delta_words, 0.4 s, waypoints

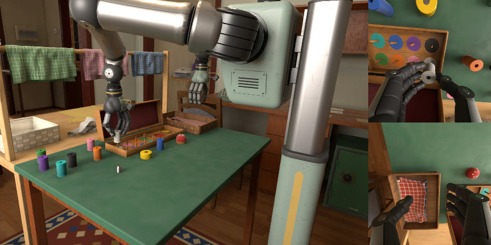R 88 218 1206, 0 100 -1, -52 -1 -85, 69, tips 0 -44 145, 23 43 146, 0 43 147, -23 43 146. L -257 311 936, 2 100 4, -59 4 -81, 24, tips 0 20 145, 23 -17 145, 0 -22 147, -23 -15 146. Base. Camera 389, 1 27 96, 100 -4 0

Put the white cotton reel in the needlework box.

R right 0 open 1t500500500i500500500m500500500r500500500 L down 12 tipaway 0 close 14t500499500i500498501m500506499r500499501 B500500500
